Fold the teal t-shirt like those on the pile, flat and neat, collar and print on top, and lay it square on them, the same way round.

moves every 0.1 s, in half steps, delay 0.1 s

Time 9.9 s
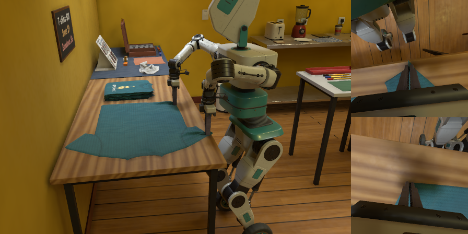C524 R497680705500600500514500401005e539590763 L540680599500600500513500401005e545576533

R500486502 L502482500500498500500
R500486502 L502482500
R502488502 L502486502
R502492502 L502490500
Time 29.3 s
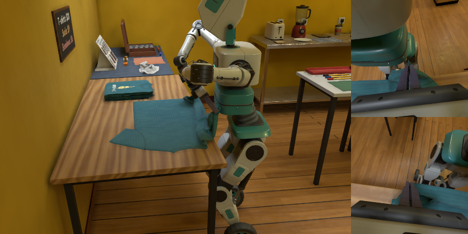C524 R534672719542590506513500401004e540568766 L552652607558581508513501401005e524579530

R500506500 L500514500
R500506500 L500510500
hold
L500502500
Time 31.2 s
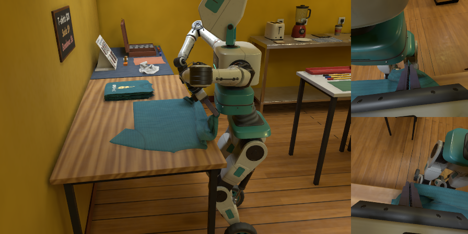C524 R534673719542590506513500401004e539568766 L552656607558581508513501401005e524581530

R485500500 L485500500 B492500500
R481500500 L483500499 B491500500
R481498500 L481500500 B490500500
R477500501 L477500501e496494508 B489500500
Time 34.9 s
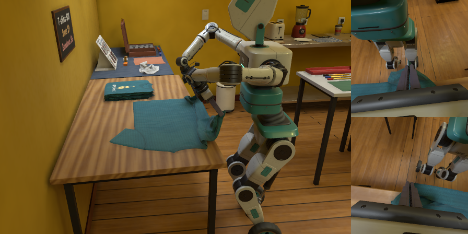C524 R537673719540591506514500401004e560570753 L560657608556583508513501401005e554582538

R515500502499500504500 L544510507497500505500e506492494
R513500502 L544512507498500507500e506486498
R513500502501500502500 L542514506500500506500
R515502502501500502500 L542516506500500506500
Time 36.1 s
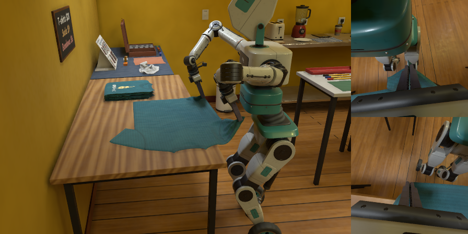C524 R545674720534594505514500401004e567569759 L585667612543590506513500401005e554580538

R502500499 L502502499
hold
hold
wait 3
R498500501 L496496499
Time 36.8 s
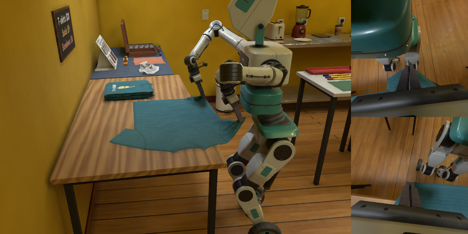C524 R546674720534594505514500401004e568568760 L586668612542590506513500401005e554581538

R496498501 L492494500
R494494502 L485490500e503490501
R492492502 L479486498499500498500e504490499
R490492503 L472484498501500496500e506496492
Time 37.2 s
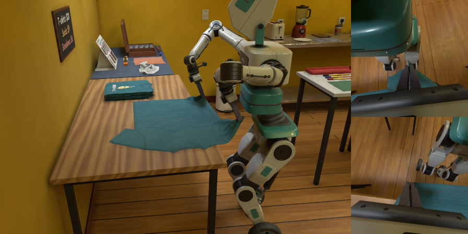C524 R545673720534594505514500401004e568568759 L584666612543590506513500401005e554580538

R489490504 L466482500500498494500
R485488505 L462480499500498494500
R485490505 L460482500501500496500
R483492505 L460486500501500496500
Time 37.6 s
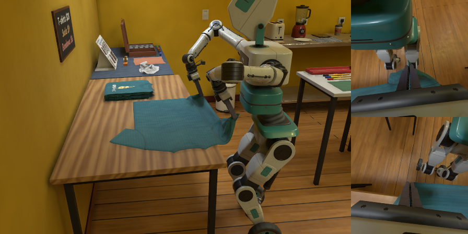C524 R542671721534594505514500401004e568568759 L576662612546588507514500401005e555579537

R483492507 L461488502500500494500
R482494508 L459490502500500494500
R481494506 L457494503500500494500e490498514
R479494507 L457494503500500494500
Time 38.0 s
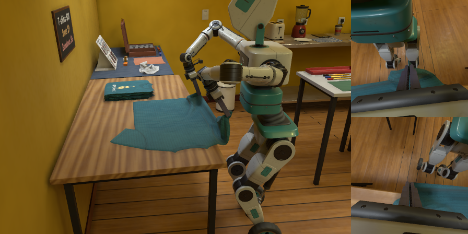C524 R539670722534594505514500401004e567568758 L568660612550586507514500401005e554580538

R479496507 L457494503500500494500
R477496507 L455496504500500494500
R477496507 L455498504502500493500
R477498507 L456498501502500493500
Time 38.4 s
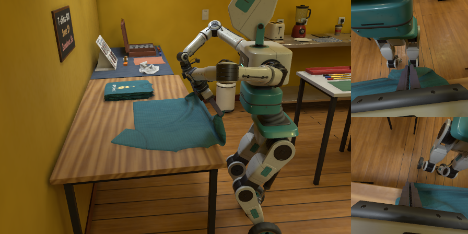C524 R533669724534594505514500401004e565568757 L557658613555583507514500401005e551581542

R476500505501500502500 L456500501500500494500
R478500503 L458502500500500494500
R477500501499500504500 L458502499501500491500
R477502501 L460504498501500491500e483514526
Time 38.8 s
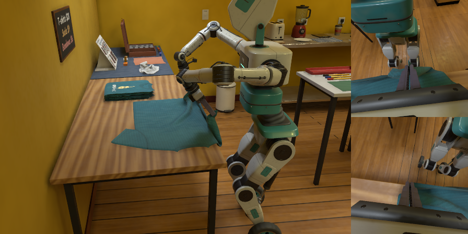C524 R528668725533594505513500401004e563569755 L548658613560580508514500401005e547585546

R480504502499500503500 L464506499501500491500e485512526
R484504501501500502500 L470508497500500494500e488508523
R485502500501500504500 L474506498501500496500
R489502499 L481504500501500497500
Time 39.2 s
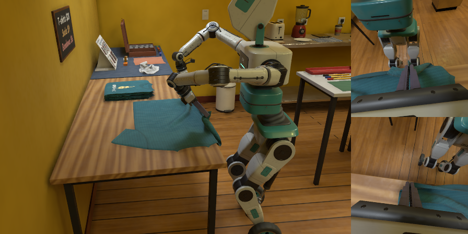C524 R524669725531595504514500401004e561569754 L540660613565576509514500401005e544587552

R494502500 L487504500499500498500
hold
L497500499
hold
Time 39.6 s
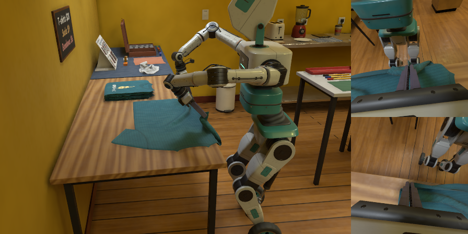C524 R523669725530595504514500401004e561570753 L538660613566575509514500401005e543589554

hold
hold
R498500501500500500509
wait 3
R500500500500500500509
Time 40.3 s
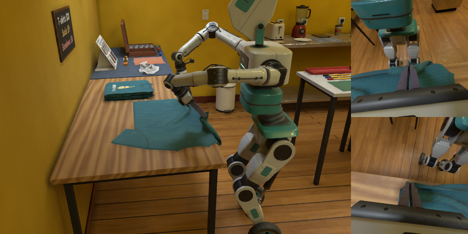C524 R523669725530595504514500401005e561570753 L538660613566575509514500401005e543589554

hold
R500500500500500500509
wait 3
R499500504
R498500507
R497500509
R497500509
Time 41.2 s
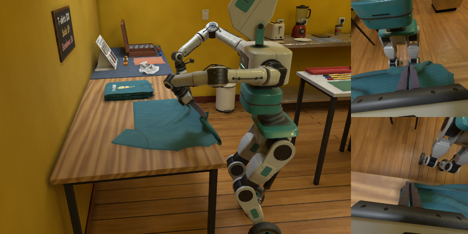C524 R523669726530595504514500401005e561570754 L538660613566575509514500401005e543589554

R499500509
R499500509
R497500509
R498500507
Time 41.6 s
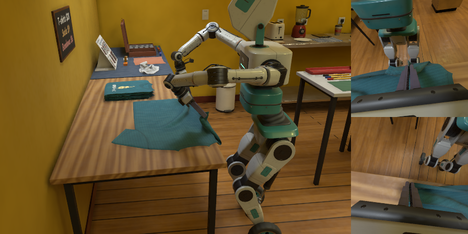C524 R522669727530595504514500401005e561570754 L538660613566575509514500401005e543589554

R499500504
R499500503
hold
hold
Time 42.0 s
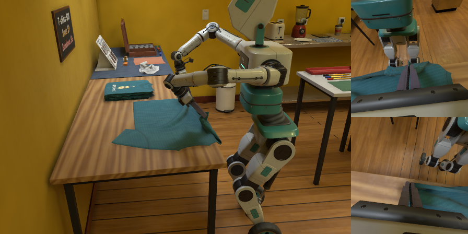C524 R522669729530595504514500401005e561570754 L538660613566575509514500401005e543589554

L501500497
L501500496
L500502494
L501502491
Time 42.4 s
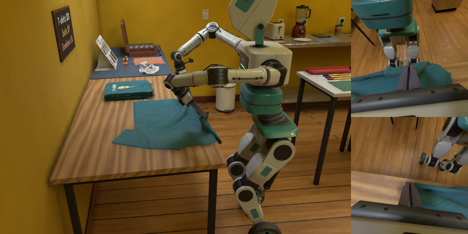C524 R522669729531595504514500401005e561570754 L538660612566575509514500401005e543589554

L503502489
L503500489
L501500491501502497500
L501500491
